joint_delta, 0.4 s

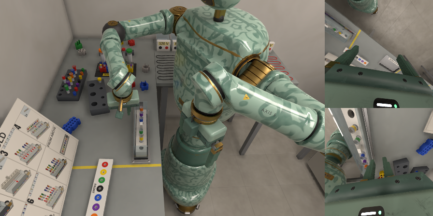R joints 95 5 -93 85 -132 125 -37, 429 -13 164, -7 -23 -97, 95 -30 0, 22. L joints 136 70 -108 119 158 -127 95, 356 329 327, 1 0 -100, 0 100 0, 110. Torso joints 401. Base. Camera 619 560 805, -38 -59 -72, -87 50 5

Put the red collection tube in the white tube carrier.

R531653459579505456341500 L502499500500502499502500 B500500500
